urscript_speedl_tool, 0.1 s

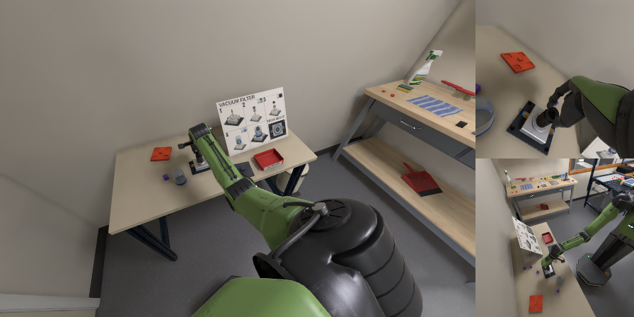R -202 591 573, 0 100 0, -42 0 91, 3, tips 1 34 124, 28 59 125, 7 44 71, -10 41 62. Head -38 48. Camera 1544, 0 74 67, 100 0 0

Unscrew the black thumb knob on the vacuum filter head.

speedl(in_tool([0.000, 0.000, 0.000, 0.00, 0.00, 0.00]), a=5)
rq_move(242)
set_thumb([-0.023, -0.037, 0.003])
set_index([0.017, 0.037, 0.010])
set_middle([0.000, 0.000, 0.000])
set_ring([0.000, 0.000, 0.000])
set_head([0.00, 0.00])
